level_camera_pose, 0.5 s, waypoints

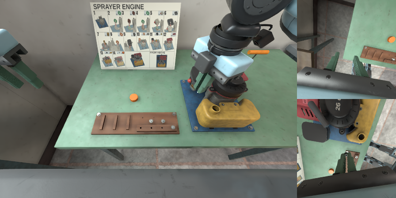R 153 243 217, -1 100 0, 41 0 -91, 7. L -320 210 202, 0 100 0, 100 0 0, 44. Base. Head 0 54. Camera 397, 0 81 58, 100 0 0
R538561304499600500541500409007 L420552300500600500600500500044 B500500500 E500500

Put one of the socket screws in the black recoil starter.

R553561311500600500521500402005 L420552300500600500600500498044
